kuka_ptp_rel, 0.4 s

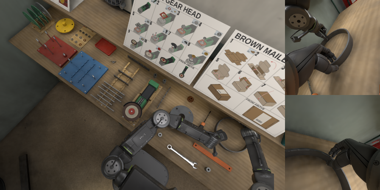R joints 101 36 -124 66 61 -57 88, 699 -353 28, 11 -9 -99, 75 -64 14, 17, tips 13 25 104, 20 54 106, 5 54 105, -8 34 56, -18 32 50. L joints 89 -5 -100 76 53 -49 58, 535 -213 28, 11 -9 -99, -76 64 -14, 17, tips 13 -25 104, 20 -54 106, 5 -54 105, -8 -34 56, -18 -33 50. Torso joints 613. Base. Camera 197 149 1013, 29 18 -94, 57 -82 2

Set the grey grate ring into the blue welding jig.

R: PTP_REL {A1 0.11, A2 -0.01, A3 0.27, A4 0.04, A5 0.05, A6 -0.30, A7 -0.20}
R: GRIP(6.3)
R: SET_thumb({thumb_x -0.1, thumb_y 5.4, thumb_z 0.0})
R: SET_index({index_x -0.2, index_y -7.6, index_z 0.3})
R: SET_middle({middle_x 0.0, middle_y -5.4, middle_z 0.0})
L: PTP_REL {A1 -0.39, A2 0.14, A3 0.95, A4 0.06, A5 -0.18, A6 -0.68, A7 -0.69}
L: GRIP(6.3)
L: SET_thumb({thumb_x -0.1, thumb_y -5.4, thumb_z 0.0})
L: SET_index({index_x -0.2, index_y 7.6, index_z 0.3})
L: SET_middle({middle_x 0.0, middle_y 5.4, middle_z 0.0})
SET_torso({t1 -2.5})
